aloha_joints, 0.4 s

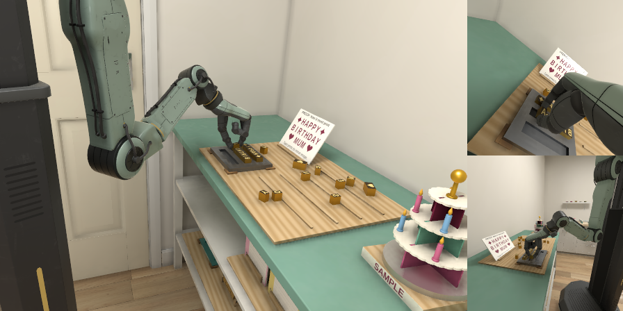R joints -19 -2 120 -29 -83 37, 552 66 56, 12 -6 -99, 91 -40 14, 8, tips 19 37 148, 21 74 150, 8 54 75, -13 51 68. Torso joints 635. Base. Camera -246 -674 452, 68 63 -38, 70 -71 6
[-0.330, -0.034, 2.090, -0.506, -1.447, 0.650, 0.07, 0.019, 0.037, 0.148, 0.021, 0.074, 0.150, 0.008, 0.054, 0.075, -0.013, 0.051, 0.068, 0.635, 0.000, 0.000, 0.000]

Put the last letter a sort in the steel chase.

[-0.335, -0.022, 2.075, -0.521, -1.475, 0.706, 0.00, 0.021, 0.046, 0.146, 0.022, 0.065, 0.148, 0.008, 0.054, 0.075, -0.013, 0.052, 0.068, 0.635, 0.000, 0.000, 0.000]
